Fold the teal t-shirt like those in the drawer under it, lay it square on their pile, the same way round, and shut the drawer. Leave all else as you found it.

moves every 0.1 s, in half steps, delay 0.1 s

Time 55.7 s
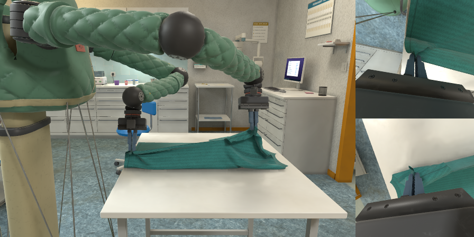C512 R575566504499596472400500502003e498483423 L454588506499596472600500498005e499519637

hold
hold
hold
L498498502
hold
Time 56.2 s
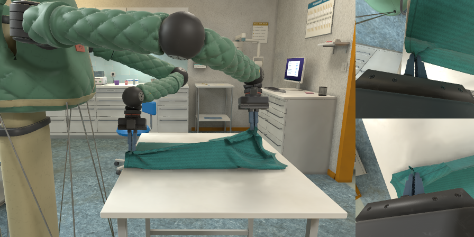C512 R575566504499596472400500502003e498483423 L454588506499596472600500498005e499519637

hold
hold
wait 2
R499496508488500500500 L499496504496500499500
R500494518480500499500 L499496506492500499500
R499494536478500499500 L498496516488500500500
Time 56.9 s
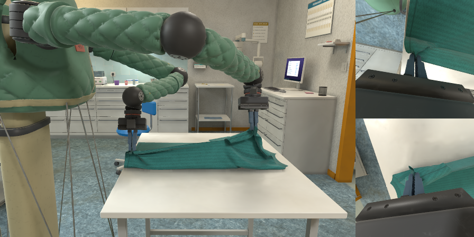C512 R576566506500594466400500502003e500482428 L454588507500595470600500498005e498520639

R499498551482500500500e533502582 L497496523488500500500
R499504555484500500500e529502581 L497500525488500502500
R499504555486500500500 L497502525486500502500
R499508551486500500500 L497502525486500500500
R499512551484500500500 L499502522488500500500
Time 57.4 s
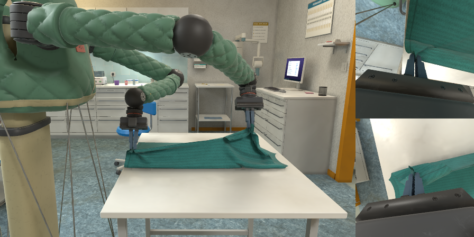C512 R576568519499588452400500502003e507482446 L454588513499591458600500498005e492522654

R499516551484500500500 L499506520488500500500
R498518549486500500500 L497506521486500500500
R498520545486500500500 L497508521486500502500
R498522543486498500500 L499508520488500502500
R499526540486498498500e506526590 L498510518488500500500e474496546
